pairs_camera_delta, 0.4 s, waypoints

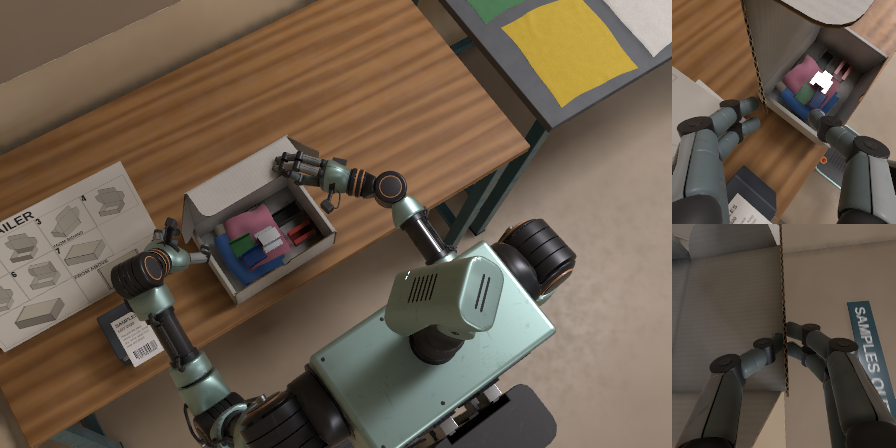R -115 -120 1550, -97 -21 7, 2 -42 -91, 0, tips 0 -6 145, 12 8 147, -12 7 146. L -309 40 1536, 20 -22 95, 94 32 -12, 50, tips 0 34 146, 12 -33 147, -12 -33 146. Base. Camera 2476, 6 -37 -93

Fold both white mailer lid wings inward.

R: position x=+0 y=+1 z=+5 rotation rx=+0.6 ry=-0.2 rz=+0.2 thumb thumb_x=+0 thumb_y=+23 thumb_z=-13 index index_x=+0 index_y=-28 index_z=-17 middle middle_x=+0 middle_y=-21 middle_z=-11 | L: position x=+0 y=+0 z=+0 grip=+1 thumb thumb_x=+0 thumb_y=+0 thumb_z=+0 index index_x=+0 index_y=+0 index_z=+0 | base forward=+0 left=+0 turn_left=+0.0
